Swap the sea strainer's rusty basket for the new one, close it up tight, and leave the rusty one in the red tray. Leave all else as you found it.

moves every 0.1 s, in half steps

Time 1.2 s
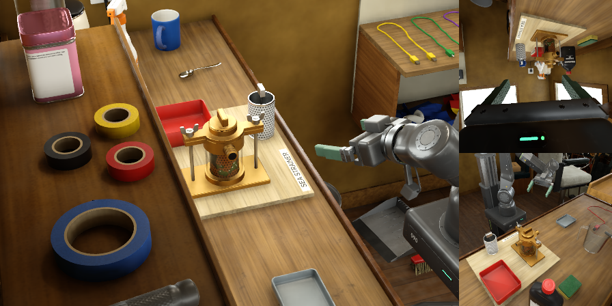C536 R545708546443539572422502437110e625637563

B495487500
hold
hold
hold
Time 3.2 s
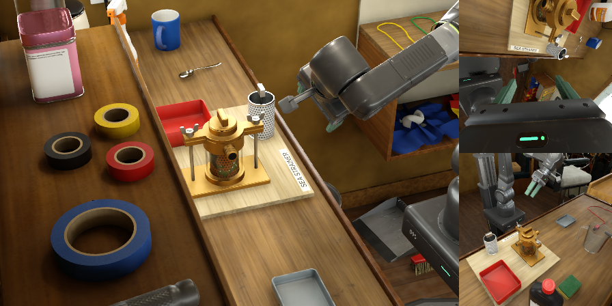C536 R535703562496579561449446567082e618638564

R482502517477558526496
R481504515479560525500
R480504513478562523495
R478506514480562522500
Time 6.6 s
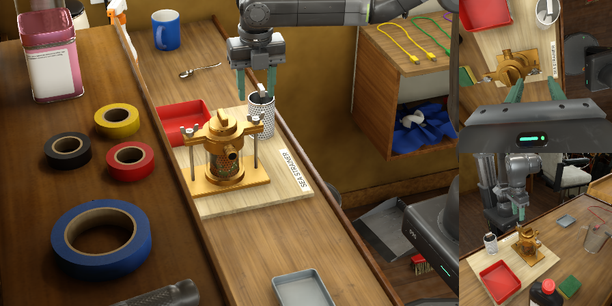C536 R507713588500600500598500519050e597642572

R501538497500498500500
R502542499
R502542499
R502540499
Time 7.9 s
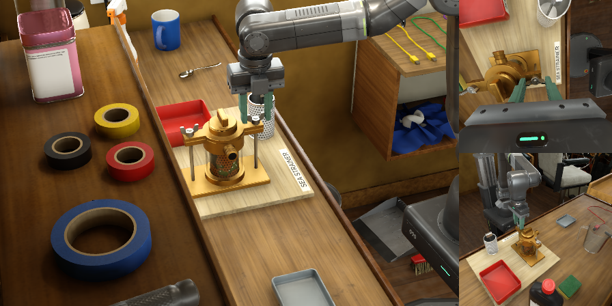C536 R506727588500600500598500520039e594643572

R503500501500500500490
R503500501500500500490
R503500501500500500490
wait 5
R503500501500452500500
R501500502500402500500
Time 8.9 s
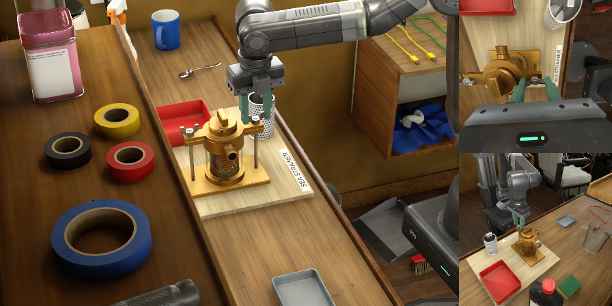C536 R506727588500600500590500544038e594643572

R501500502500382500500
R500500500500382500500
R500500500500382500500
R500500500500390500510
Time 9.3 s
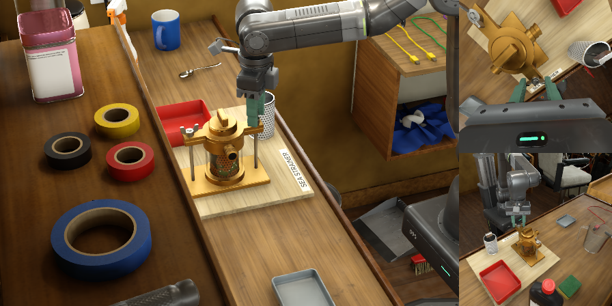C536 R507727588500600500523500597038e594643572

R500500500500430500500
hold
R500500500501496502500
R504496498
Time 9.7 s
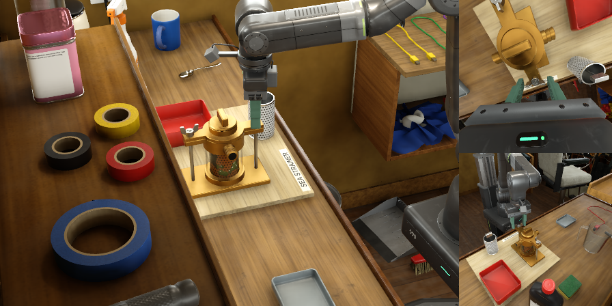C536 R506727588500600500502500600048e594643572

R517490498
R527486499
R522490499
hold
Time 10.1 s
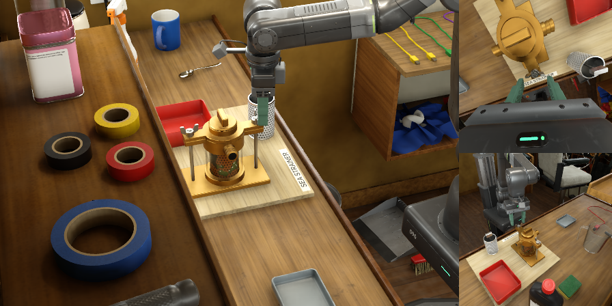C536 R510725588500600500502500600048e598642572

hold
hold
R511498517
R519498535
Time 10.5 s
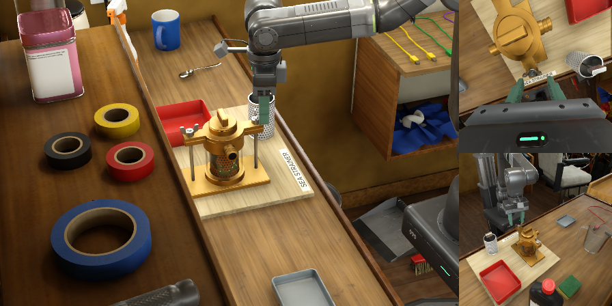C536 R511725590500600500502500600048e599641572

R510498549
R494498548
R472500537
R456500519
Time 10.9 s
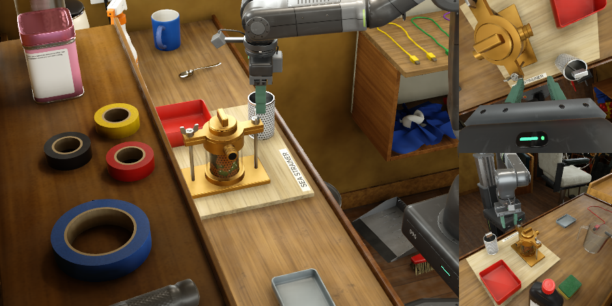C536 R508725599500600500502500600049e596642575

R452500496
R456498476
R481498460500500500500
R508498455
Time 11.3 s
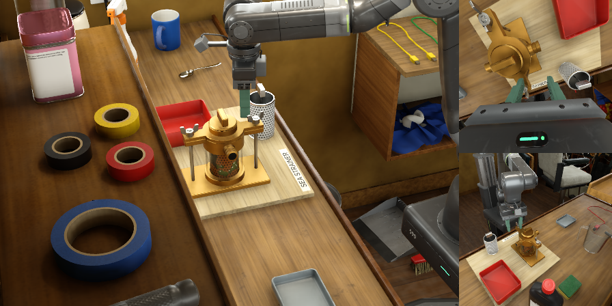C536 R501725594500600500502500600048e589645574

R533498464
R551498480
R555498505
R545498526
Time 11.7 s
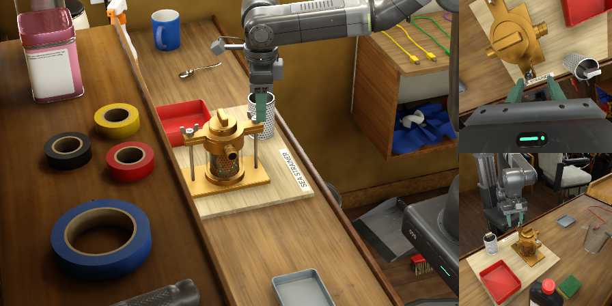C536 R510725592500600500502500600049e597642573

R519498540
R493498542
R467498531
R450498513
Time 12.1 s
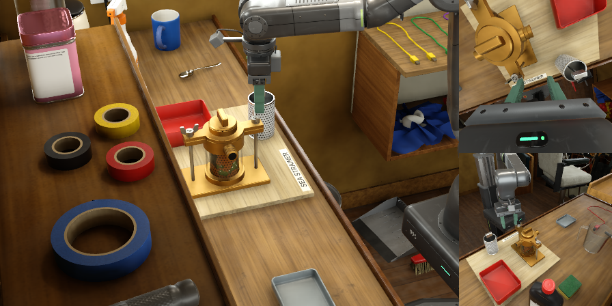C536 R507724599501600499502501600049e595643575

R451500490
R463500470
R491498457
R518498457
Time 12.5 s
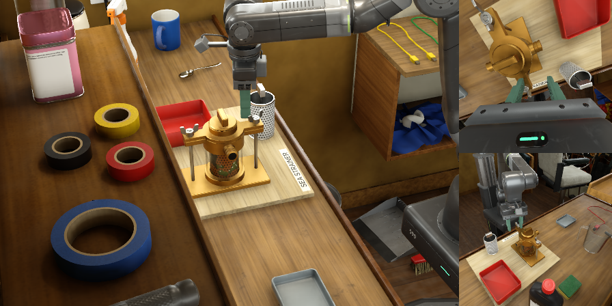C536 R502725594500600500502500600048e589645574

R540498469
R553496490
R550496514
R537496532
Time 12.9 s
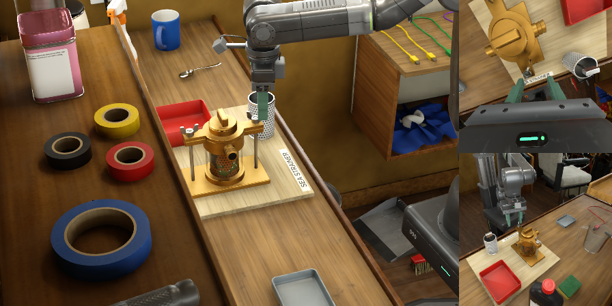C536 R511724593500600500502500600049e598642573

R508500541
R481500542
R459500526
R448498505
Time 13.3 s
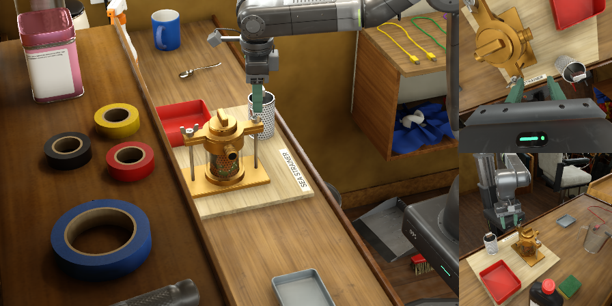C536 R506724600500600500502500600048e594643575

R454498481
R471500463
R502498456
R528498458
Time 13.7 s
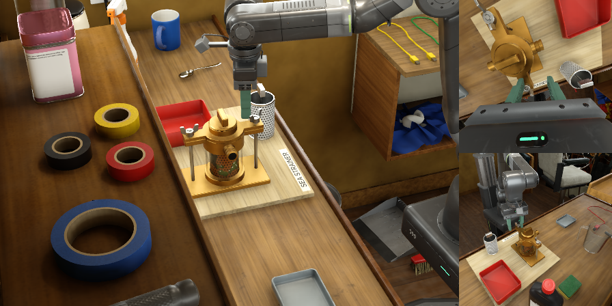C536 R502724593500600500502500600048e590645574

R547498477
R555498498
R548498522
R527496538
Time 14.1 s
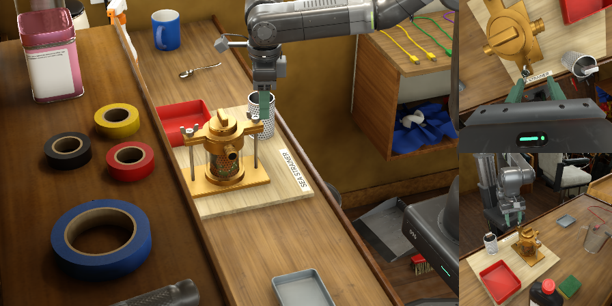C536 R512724594500600500502500600049e599642573

R497498540
R471498536
R453498518
R449500498
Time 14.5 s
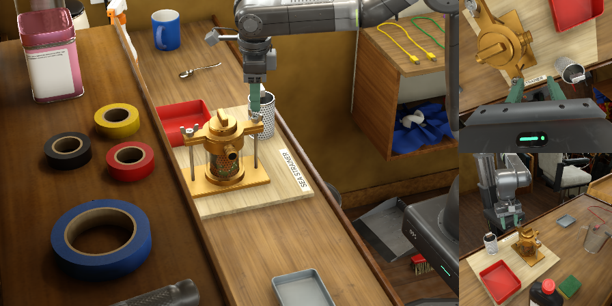C536 R505724600500600500502500600048e593643575

R461500473
R482498457
R503498458
R513498466
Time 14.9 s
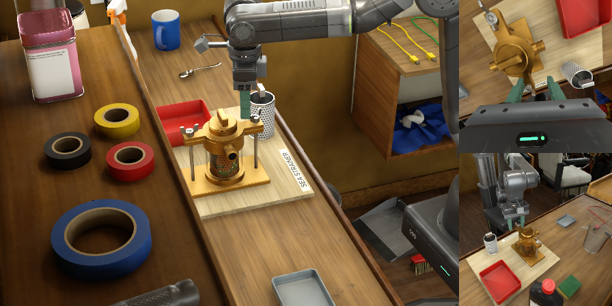C536 R502724592500600500502500600048e590645573

R518498470
R518498475
R512498484
hold
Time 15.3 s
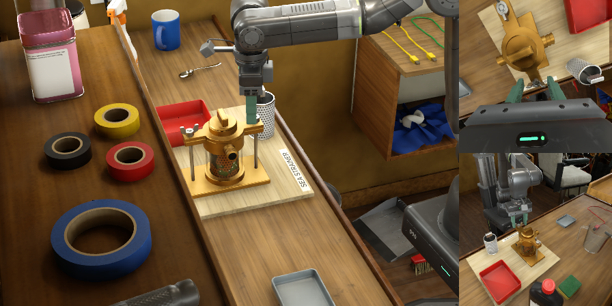C536 R504724588500600500502500600048e593643572

hold
R502498499
hold
R506502499500502500500
R513508500500506500500
R514508501500506500500
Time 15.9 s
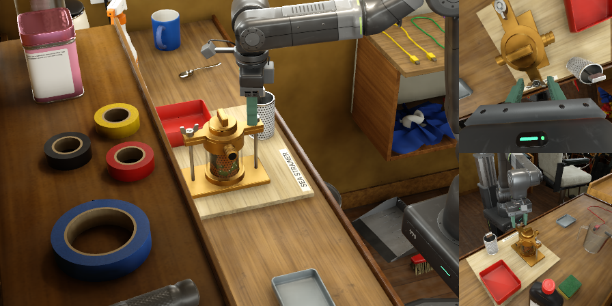C536 R505725588500600500504500600048e594643572

R512504501500504500500
R504500500500502500460
R502500499500500500460
R503500501500500500460
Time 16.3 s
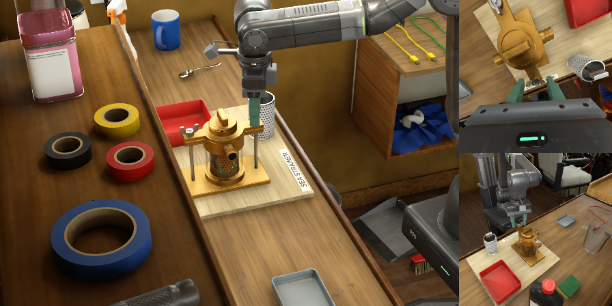C536 R506725588501600500506500600039e594643572

R504498498500500500461
hold
hold
R504498498500476500500
R504498498500434500500
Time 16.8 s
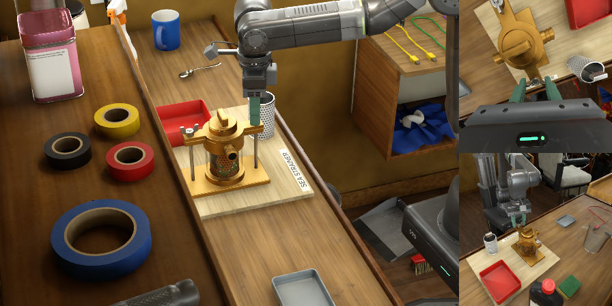C536 R506725588501600500499500600038e594643572

R504498498500406500500
R502498499498398501500
R503498501498396501500
R503498501500396500500
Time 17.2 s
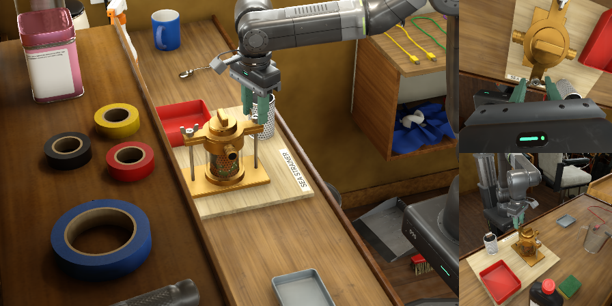C536 R506725588500600500432500573038e594643572

R503498501500398500500
R503498501500396500500
R503498501500396500500
R503496501500396500500
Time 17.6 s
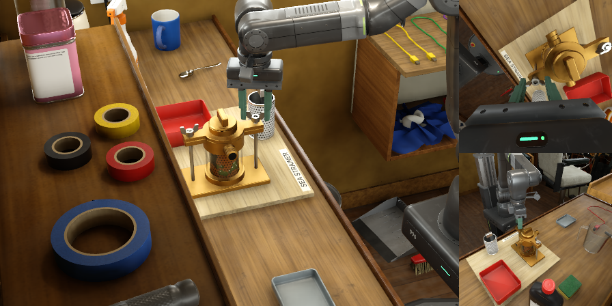C536 R506725588500600500400500503038e594643572

R501494502500396500500
R500494500500396500500
R502494499500420500500
R502496499501462502500
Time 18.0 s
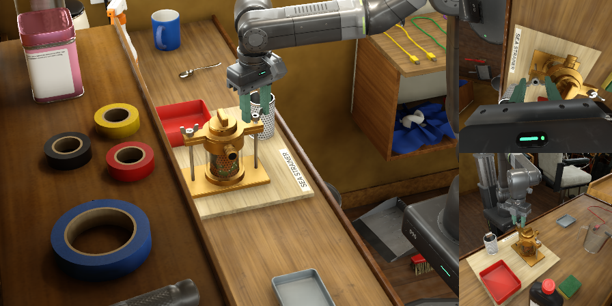C536 R506725588501600500423501437038e594643572

R502498499
hold
hold
R502484499
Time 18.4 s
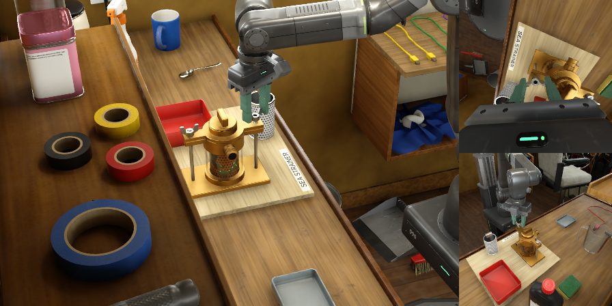C536 R506724588500600500425500434038e595643572

R504470498498504501500
R514468488498528501500
R525476478500556500500
R531490472502576499500
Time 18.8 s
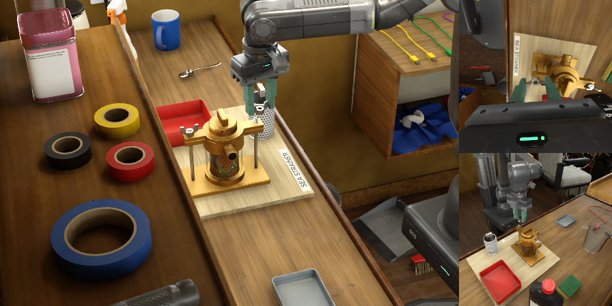C536 R509719585500600500409500458038e599642571

R532506471499584498500
R529518473499586498500
R525522475500586500500
R523524479500586500500
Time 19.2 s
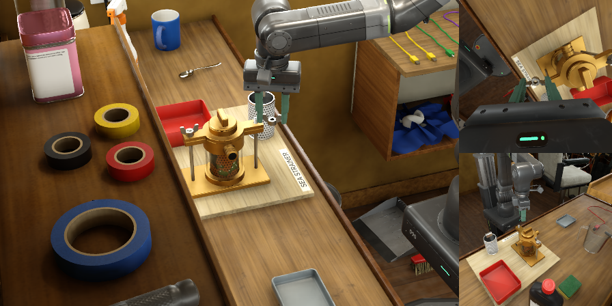C536 R515723579500600500402500522038e604640570

R522524482500588500500
R520526483500588500500
R517528484500586500500
R515530485500586500500
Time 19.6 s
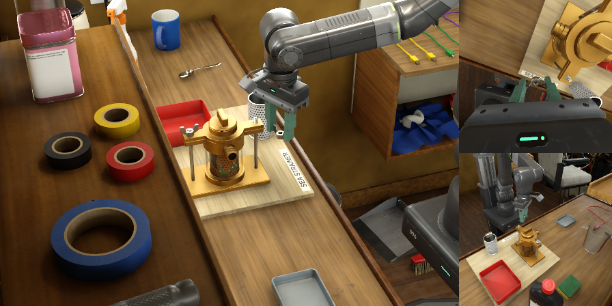C536 R519729576500600500436500577038e606640569

R515534485500588500500
R514536488500588500500
R512540489500586500500
R509546491500586500500
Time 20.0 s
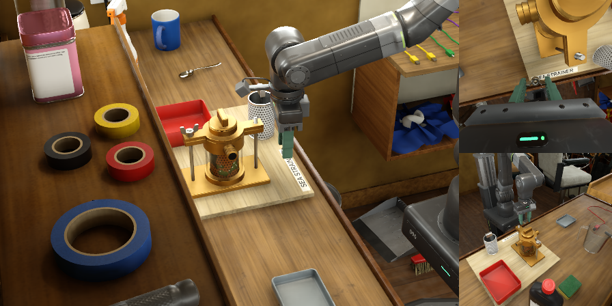C536 R522738573500600500497500600038e606640569

R508554494500582500500
R505564497498552501500
R504572498498520501500
R502568499
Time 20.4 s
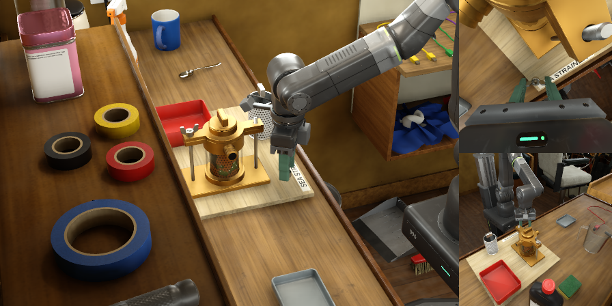C536 R522753572501600499529500596038e600641568

R502556499
R502536499
R502520499
R503508501
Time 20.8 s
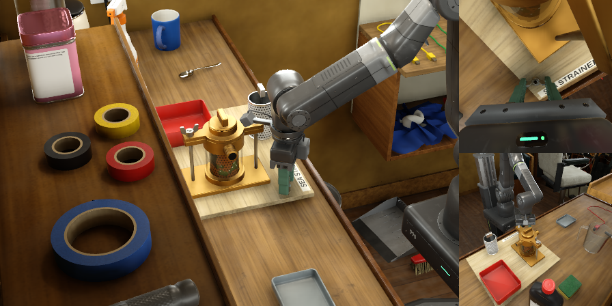C536 R522760572500600499529501596038e594643567

hold
hold
R502500499500500500510
hold
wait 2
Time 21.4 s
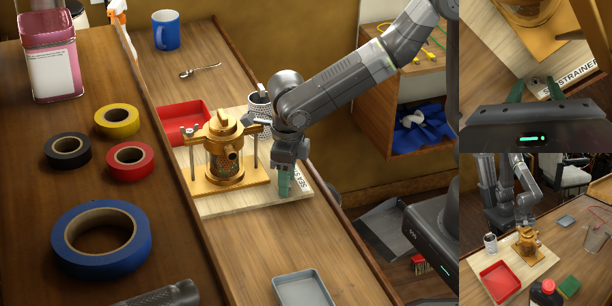C536 R522760572500600499529501596048e594643567

hold
R501498502
hold
hold
hold
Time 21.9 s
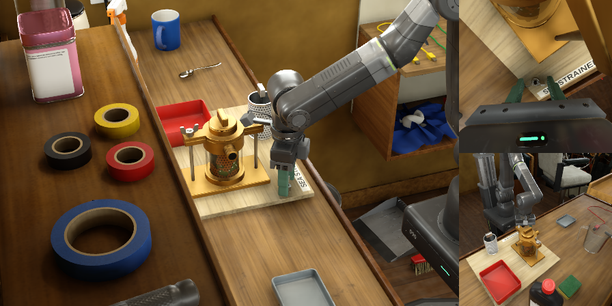C536 R522760572500600499529501596048e594643567

R502480499
R500458500501502502500
R498434501501510502500
R491416500500520500500
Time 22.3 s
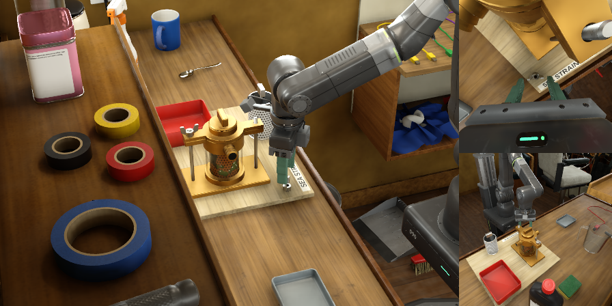C536 R522749573499600500534500594048e599641568

R477402503500534500500
R462398505502544499500
R445404507499552498500
R431414507499556498500
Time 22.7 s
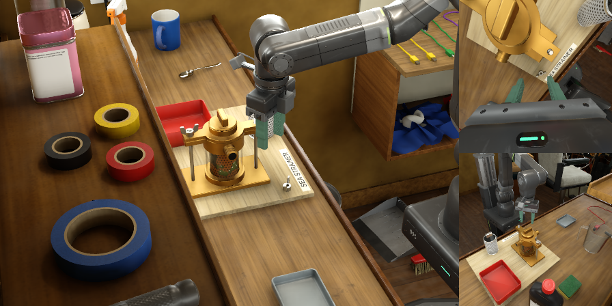C536 R512728574500600500564500577048e601641568

R417424510500558500500
R408434510500558500500
R402450511500556500500
R397464511500554500500
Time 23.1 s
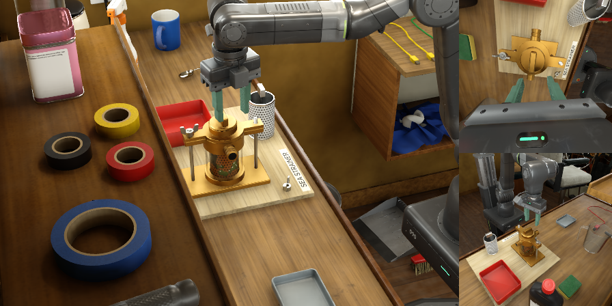C536 R491714576500600500590500543048e586646568

R402482511500546500500
R413500510501536502500
R434516508501524502500
R455526506501514502500
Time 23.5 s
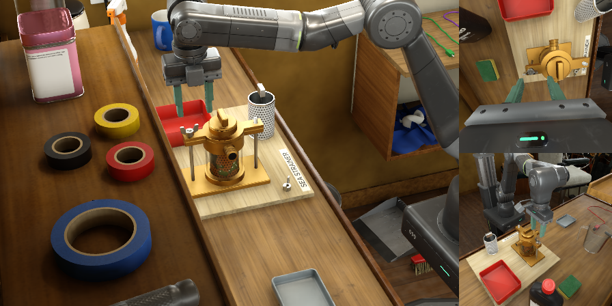C536 R474715578500600500598500521048e567656568

R477526503
R491520500
R500510500498500501500
hold
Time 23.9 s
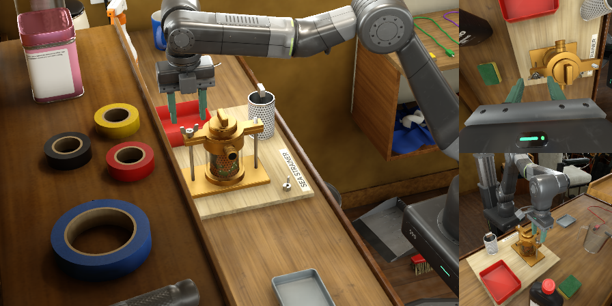C536 R472719579500600500598500519048e564659568

hold
hold
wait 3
R504516498500494500500
R503532496500490500500
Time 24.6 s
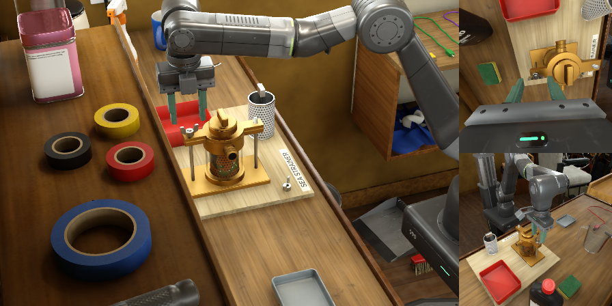C536 R472721578500600500598500521048e564659568

R503534496502492499500
R504526498
R504516500
R503504501
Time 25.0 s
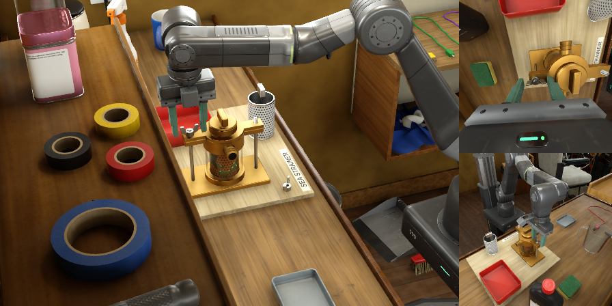C536 R472727578501600500597499524048e563659568

hold
R502498499498500501460
R502498499498500501460
R504498498501500502460
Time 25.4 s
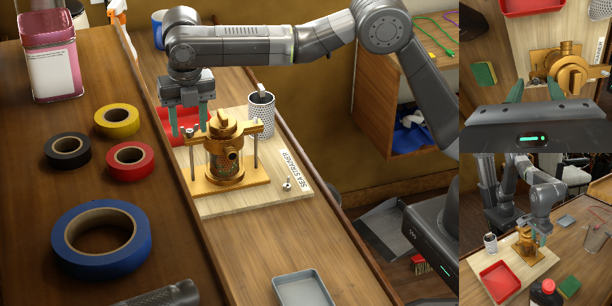C536 R472727578500600499597500524048e563659568

R504498498
R502498499500500500461
hold
hold
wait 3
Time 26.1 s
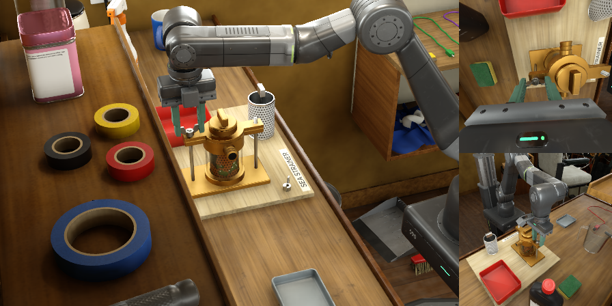C536 R472727578500600500597500524038e564659568

R502498499500450500500
R502498499500400500500
R502498499500382500500
R502498499500382500500
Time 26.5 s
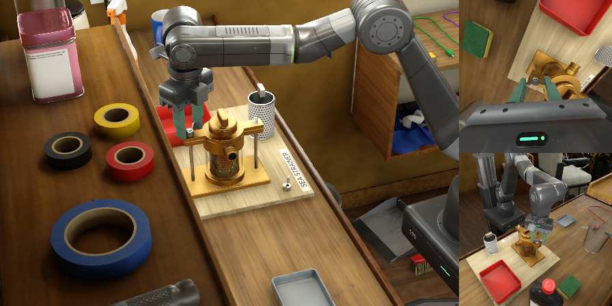C536 R472727578500600500558500581038e564659568

R502498499500382500500
R502498499500390500510
R502498499500430500500
hold
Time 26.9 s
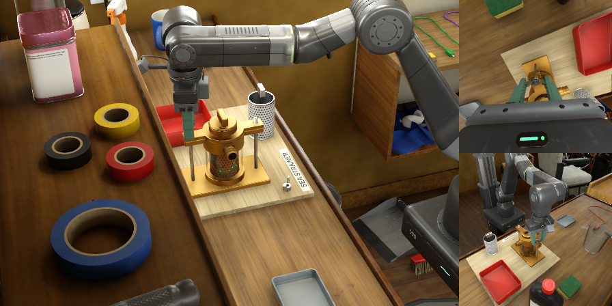C536 R472727578500600500498500600038e564659568

hold
hold
hold
R502496499
R488490499
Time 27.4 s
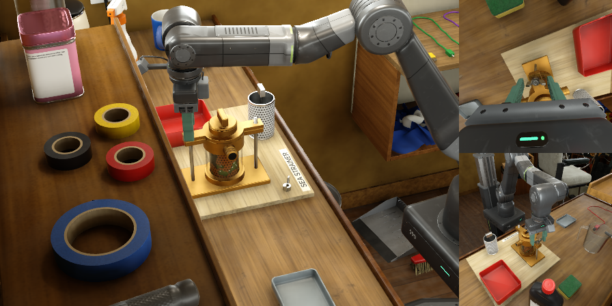C536 R471727578500600500498500600048e563659568

R477486499
R483492498
hold
hold
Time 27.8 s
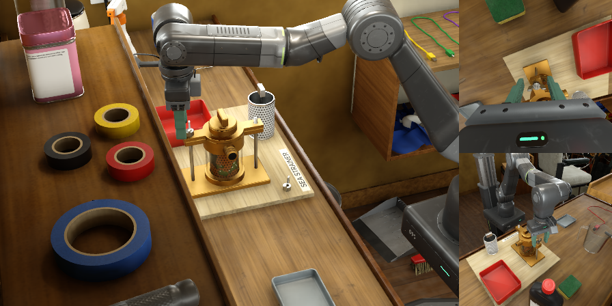C536 R468725578500600500498500600048e560662568

hold
R492498481
R487498462
R494498451
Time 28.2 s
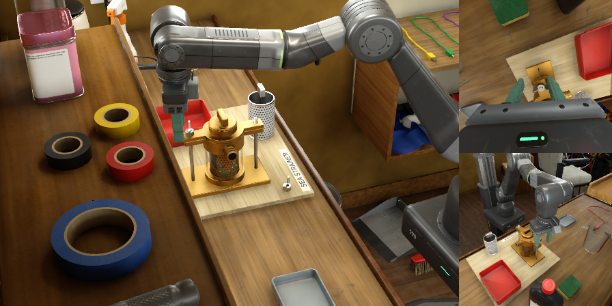C536 R466725574500600500498500600048e559663566

R513496452
R535496463
R551498480
R553498506
